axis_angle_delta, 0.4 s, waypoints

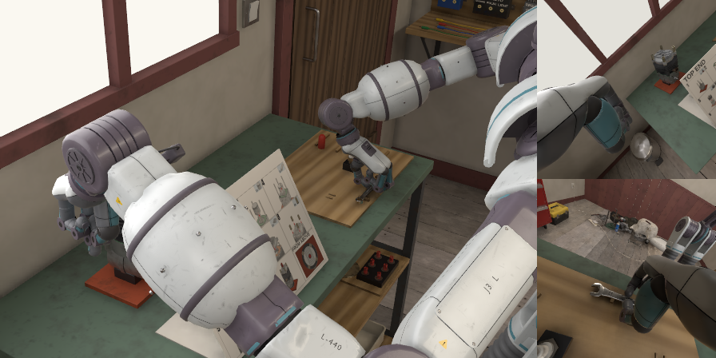R 397 -475 17, 0 -15 -99, -95 30 -4, 0, tips 24 42 134, 27 69 136, 8 56 78. L 678 474 401, 0 0 -100, -87 50 0, 0, tips 29 -55 100, 26 -61 154, 8 -55 93. Base. Camera 178 1207 1038, 25 -82 -51, -95 -31 3

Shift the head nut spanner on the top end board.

right position: 0.0 0.0 0.0; rotation: 0.97 -0.16 0.17 0.1; gripper: 0.3; thumb: 0.0 -0.2 0.0; index: 0.0 0.2 0.0; middle: 0.0 0.0 0.1
left position: 0.0 0.0 0.0; thumb: 0.0 0.0 0.0; index: 0.0 0.1 0.0; middle: 0.0 0.0 0.0
base: 0.0 0.0 0.0
